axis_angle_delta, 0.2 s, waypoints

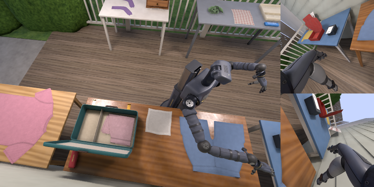R 788 -143 168, 57 -19 -80, 56 80 20, 96, tips 15 -12 123, 21 106 124, 4 106 125, -13 107 122, -28 104 102. L 368 447 237, 0 0 -100, -100 0 0, 96, tips 15 12 123, 21 -106 124, 4 -106 125, -13 -107 122, -28 -104 102. Base. Camera 163 -819 1392, -35 30 -88, 65 76 0

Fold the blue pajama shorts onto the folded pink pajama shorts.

right position: -2.0 -2.9 -3.2; rotation: 0.38 0.82 -0.43 16.2; thumb: 0.0 0.0 0.0; index: 0.0 0.0 0.0; ring: 0.0 0.0 0.0
left position: 0.0 0.0 0.0
base: 0.0 0.0 0.0
